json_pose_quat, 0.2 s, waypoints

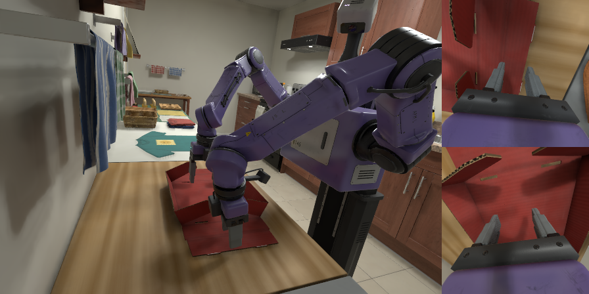R 488 -58 57, 0 0 -100, -100 0 0, 67. L 483 206 37, -20 -10 -97, 2 99 -11, 45. Base. Camera 690 623 393, -33 -90 -30, -94 32 11
{"right": {"position": [0.488, -0.058, 0.057], "rotation": [0.001, 0.706, -0.708, 0.001], "gripper": 0.067}, "left": {"position": [0.483, 0.206, 0.037], "rotation": [0.100, -0.015, -0.993, 0.054], "gripper": 0.045}, "base": [0.000, 0.000, 0.000]}

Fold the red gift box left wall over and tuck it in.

{"right": {"position": [0.522, -0.046, 0.076], "rotation": [0.002, 0.706, -0.708, 0.000], "gripper": 0.061}, "left": {"position": [0.495, 0.218, 0.039], "rotation": [0.083, -0.013, -0.994, 0.068], "gripper": 0.041}}
